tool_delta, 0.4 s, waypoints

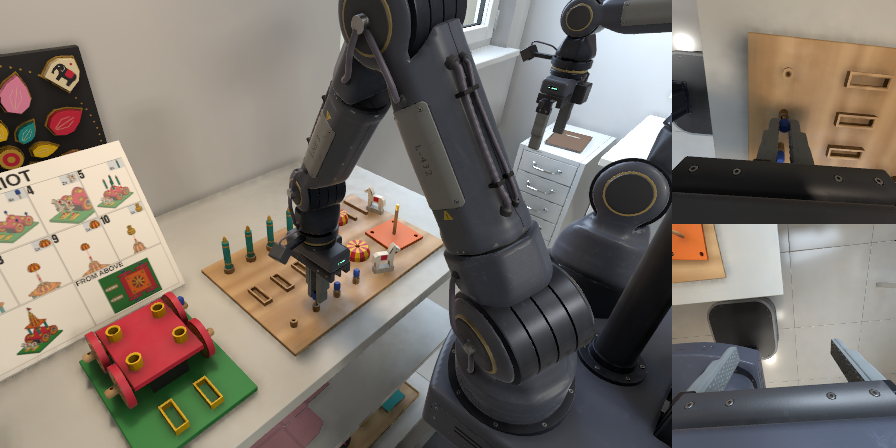R 443 338 830, 0 100 0, 71 0 71, 110. L -20 550 577, 0 100 1, -71 0 70, 11. Base. Camera 600, 1 57 82, 100 -3 0

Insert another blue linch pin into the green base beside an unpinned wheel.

R500500500 L543512441500500500489 B500500500
